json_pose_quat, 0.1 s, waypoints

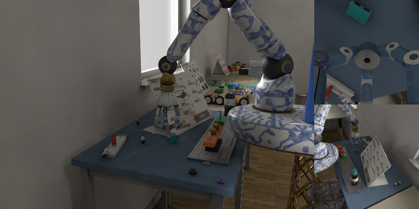R 464 134 101, 5 -7 -100, -52 85 -8, 28, tips 0 -21 146, 20 11 146, -19 11 145. Base. Camera 82 1120 445, 38 -89 -24, -92 -39 -2
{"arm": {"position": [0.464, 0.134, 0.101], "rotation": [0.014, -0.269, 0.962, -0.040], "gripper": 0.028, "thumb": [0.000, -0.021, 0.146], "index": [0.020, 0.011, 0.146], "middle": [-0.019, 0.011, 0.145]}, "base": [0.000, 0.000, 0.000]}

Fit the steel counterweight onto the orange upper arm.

{"arm": {"position": [0.378, 0.157, 0.123], "rotation": [0.013, -0.339, 0.940, -0.041], "gripper": 0.013, "thumb": [0.000, -0.006, 0.139], "index": [0.001, 0.001, 0.135], "middle": [0.000, 0.001, 0.136]}, "base": [-0.001, 0.000, 0.000]}
